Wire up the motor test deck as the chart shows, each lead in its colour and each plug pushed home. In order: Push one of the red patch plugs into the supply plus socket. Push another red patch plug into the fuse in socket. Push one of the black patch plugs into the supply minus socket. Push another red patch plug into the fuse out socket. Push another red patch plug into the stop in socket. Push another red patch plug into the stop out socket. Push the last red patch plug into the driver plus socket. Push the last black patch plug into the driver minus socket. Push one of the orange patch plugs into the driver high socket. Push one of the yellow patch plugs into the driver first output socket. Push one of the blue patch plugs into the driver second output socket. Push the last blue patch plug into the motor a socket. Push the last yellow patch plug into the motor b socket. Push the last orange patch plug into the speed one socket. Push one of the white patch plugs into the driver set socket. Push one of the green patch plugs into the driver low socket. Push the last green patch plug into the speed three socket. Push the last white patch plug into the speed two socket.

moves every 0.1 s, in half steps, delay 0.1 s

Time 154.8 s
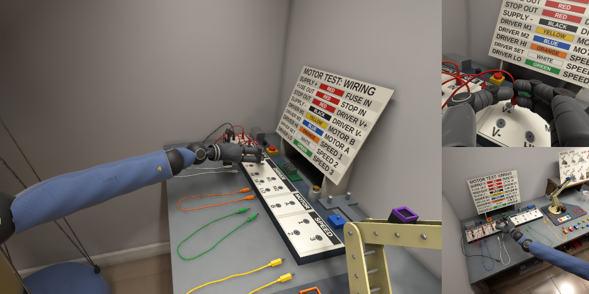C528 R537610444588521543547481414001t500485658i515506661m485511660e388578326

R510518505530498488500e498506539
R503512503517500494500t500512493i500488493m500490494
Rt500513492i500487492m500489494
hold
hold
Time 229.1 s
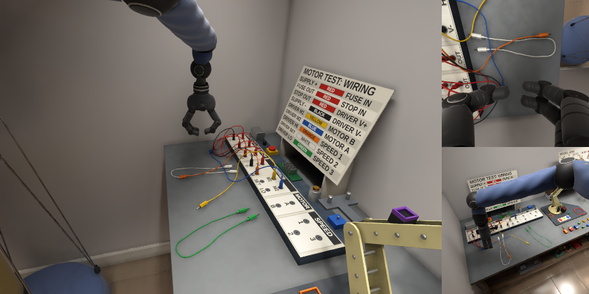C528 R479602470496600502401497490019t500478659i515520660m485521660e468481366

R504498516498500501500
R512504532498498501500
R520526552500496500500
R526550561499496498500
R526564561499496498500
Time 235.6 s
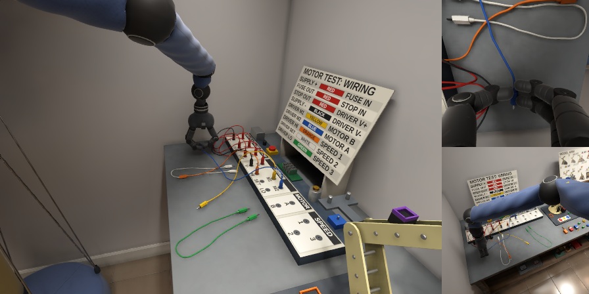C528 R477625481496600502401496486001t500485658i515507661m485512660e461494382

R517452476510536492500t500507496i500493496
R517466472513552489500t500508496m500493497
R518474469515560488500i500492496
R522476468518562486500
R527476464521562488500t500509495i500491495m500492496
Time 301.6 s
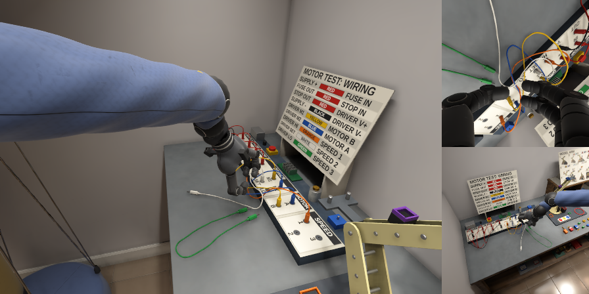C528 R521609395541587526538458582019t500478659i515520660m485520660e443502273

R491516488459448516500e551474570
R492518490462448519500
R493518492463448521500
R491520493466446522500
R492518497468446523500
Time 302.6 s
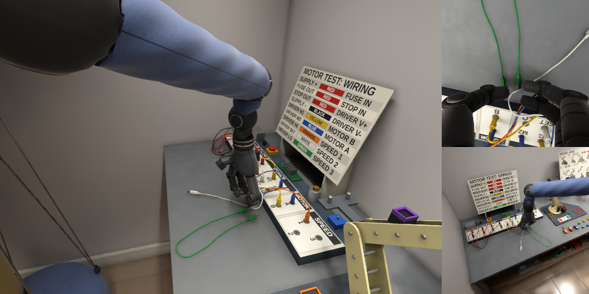C528 R518621389505600495461507592019t500478659i515520660m485520660e461494306

hold
hold
hold
hold
R499498503
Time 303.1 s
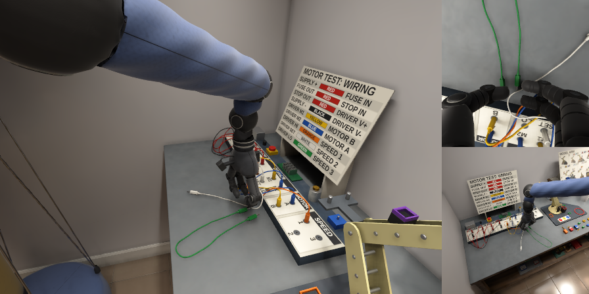C528 R518621389505600495460506592019t500478659i515520660m485520660e461495307

R497498503
R497498503
hold
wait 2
R490510497498502501500
R483524494
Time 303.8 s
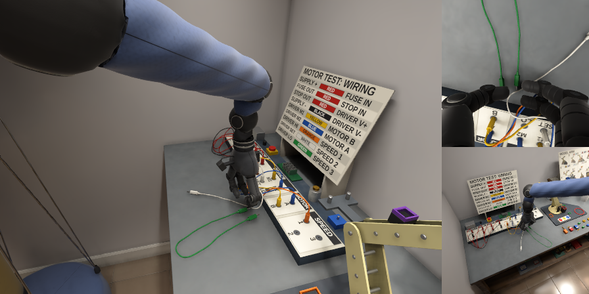C528 R518622389505600495460506592019t500478659i515520660m485520660e461495308

R478536493
R483536494500502500500e495518504
R490532495e497514510
R496526500
R496522501
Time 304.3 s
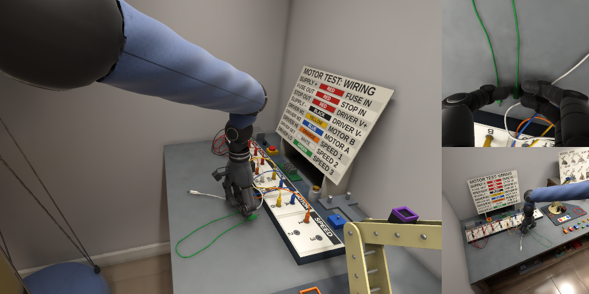C528 R515630388504600494462507592019t500478659i515520660m485520660e460498308

R496518501
R498508501
R498500501
hold
Rt500505500i500495500m500495500
hold
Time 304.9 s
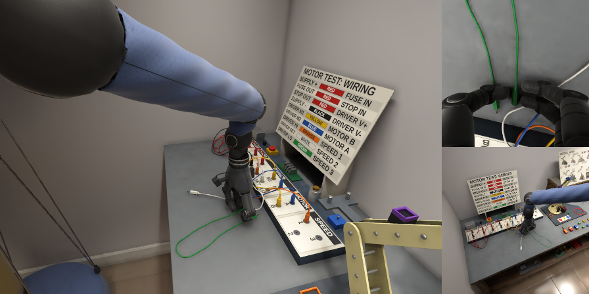C528 R514635388504600494462507592019t500478659i515520660m485520660e460501309

Rt500505500m500495500
Rt500504500i500495500m500495500
Rt500503500i500496500m500495500
Rt500503500i500496500m500495500
Rt500498500i500495501m500501500
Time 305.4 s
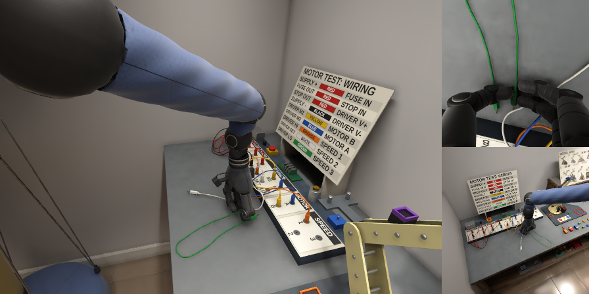C528 R514635388504600494462507592006t500484659i515513660m485514660e460501309

hold
Ri500495500
Ri500494500
Ri500494500
Rt500503499i500499499m500498499
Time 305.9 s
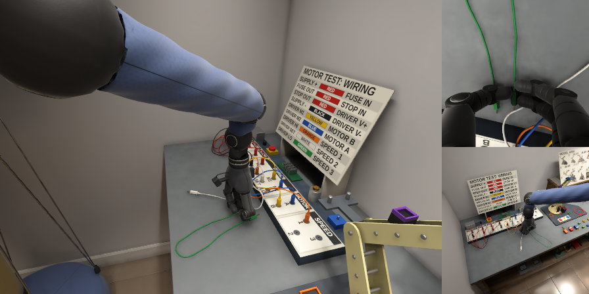C528 R514635388504600494462507592006t500482659i515507660m485515660e460501309

Rt500505498i500499498m500496499
hold
hold
hold
R498490501
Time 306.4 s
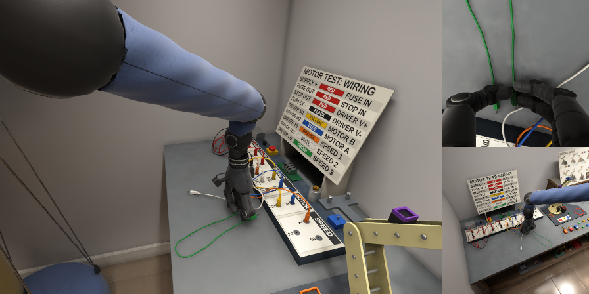C528 R514635388504600494462507592003t500484659i515506660m485514660e460501309

R495480498
R486452486500504500500t500503499
R472426472502510499500t500503499i500497499
R458404458504524500500
R450396448505538502500t500503499e484450414
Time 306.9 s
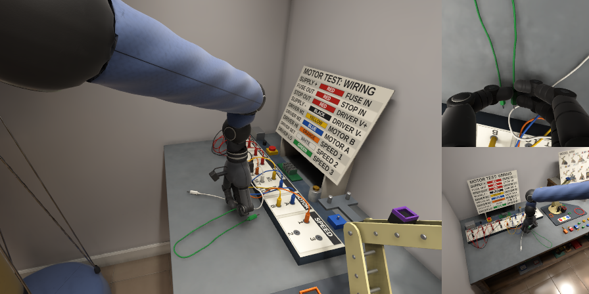C528 R513628386504600494464507593002t500485658i515507660m485513660e459497302

R446392444506544504500t500504499m500497499e485428411
R444394442508542503500t500504498e476434409
R443392441507542502500t500505498i500495497m500496498e466442406
R443396441505540502500
R444394442507538502500t500506497i500494497m500495498
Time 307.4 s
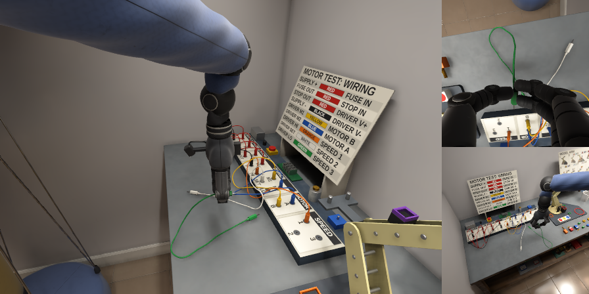C528 R499599370503600500500500600002t500485659i515507661m485513660e453481277

R443392441507540502500
R443392441508540499500t500507496i500493496m500494497
R445392440508542499500
R445390442510544498500t500508496i500492496
R447392445512548498500
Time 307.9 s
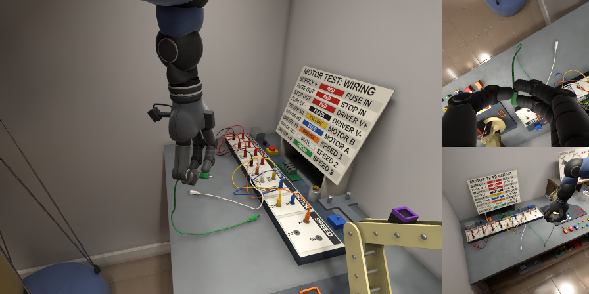C528 R487575355506600505531494595001t500486659i515507661m485512660e438469252

R452390448515552494500t500509495i500492495m500493496e416444417
R456392453517556494500
R467400464521560492500t500510495i500491495m500492496
R477416474524562491500
R497440493528562489500t500511494i500490494m500491495
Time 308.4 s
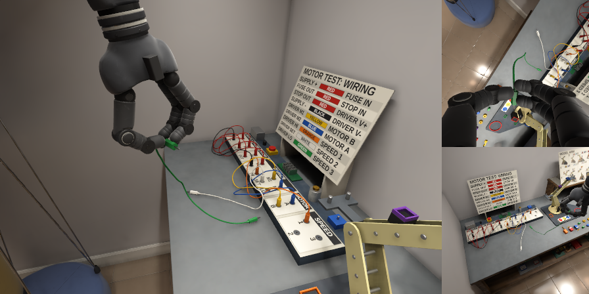C528 R476547341515598513569480570001t500486659i515507661m485512660e418456231

R513462510532560488500
R530486529534556487500
R544506541535554484500t500512492i500488493m500490494
R556528558538552483500
R566544571544550481500
